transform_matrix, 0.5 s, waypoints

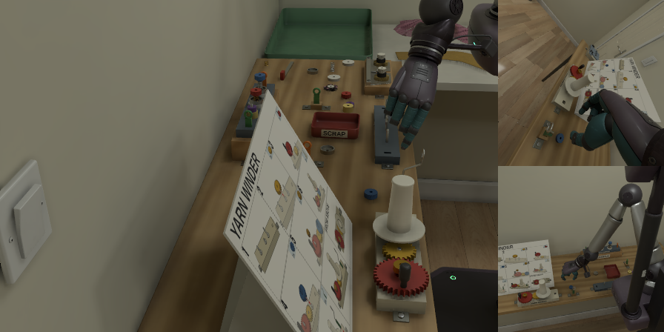R 305 361 147, 23 -3 -97, 13 99 0, 22, tips 15 21 125, 15 74 125, 6 43 74, -10 40 66, -21 38 59. Base. Camera 407 1445 673, 15 -86 -48, -99 -15 -3
matrix: -0.963 0.133 0.233 0.305 0.130 0.991 -0.029 0.361 -0.235 0.002 -0.972 0.147; gripper: 0.022; thumb: 0.015 0.021 0.125; index: 0.015 0.074 0.125; middle: 0.006 0.043 0.074; ring: -0.010 0.040 0.066; little: -0.021 0.038 0.059
base: 0.000 0.000 0.000

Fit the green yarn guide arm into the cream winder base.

matrix: -0.953 0.004 0.303 0.302 0.004 1.000 -0.001 0.339 -0.303 0.001 -0.953 0.090; gripper: 0.000; thumb: 0.016 0.043 0.120; index: 0.018 0.051 0.120; middle: 0.006 0.043 0.072; ring: -0.010 0.040 0.063; little: -0.021 0.039 0.057
